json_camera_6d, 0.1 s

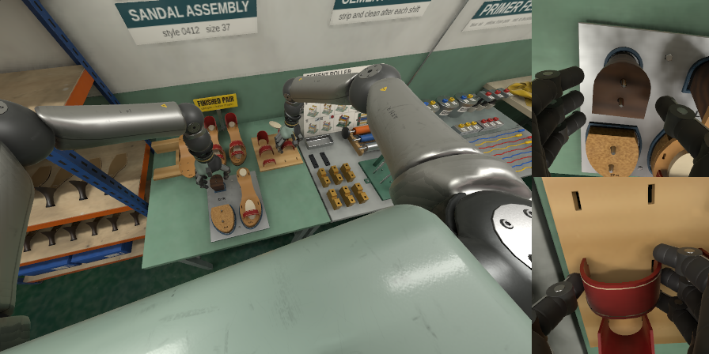R 109 -154 884, 0 52 85, -97 20 -12, 64, tips 0 -40 145, 23 36 146, 0 41 146, -23 33 146. L -205 8 718, -2 52 86, 96 -22 15, 64, tips 0 41 145, 23 -39 147, 0 -41 147, -23 -39 147. Base. Head -19 58. Camera 710, 0 -53 -85
{"right": {"position": [0.109, -0.154, 0.884], "rotation": [0.233, 0.829, -0.508, -0.973, 0.198, -0.123], "gripper": 0.064, "thumb": [0.000, -0.040, 0.145], "index": [0.023, 0.036, 0.146], "middle": [0.000, 0.041, 0.146], "ring": [-0.023, 0.033, 0.146]}, "left": {"position": [-0.205, 0.008, 0.718], "rotation": [-0.264, -0.828, 0.494, 0.964, -0.217, 0.151], "gripper": 0.064, "thumb": [0.000, 0.041, 0.145], "index": [0.023, -0.039, 0.147], "middle": [0.000, -0.041, 0.147], "ring": [-0.023, -0.039, 0.147]}, "base": [0.000, 0.000, 0.000], "head": [-0.334, 1.013]}

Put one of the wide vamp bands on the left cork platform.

{"right": {"position": [0.107, -0.160, 0.871], "rotation": [0.234, 0.829, -0.508, -0.972, 0.198, -0.124], "gripper": 0.049, "thumb": [0.000, -0.034, 0.145], "index": [0.023, 0.033, 0.146], "middle": [0.000, 0.033, 0.146], "ring": [-0.023, 0.033, 0.147]}, "left": {"position": [-0.212, -0.007, 0.709], "rotation": [-0.263, -0.842, 0.472, 0.964, -0.216, 0.153], "gripper": 0.064, "thumb": [0.000, 0.041, 0.145], "index": [0.023, -0.039, 0.147], "middle": [0.000, -0.040, 0.147], "ring": [-0.023, -0.040, 0.147]}, "base": [0.000, 0.000, 0.000], "head": [-0.335, 1.013]}
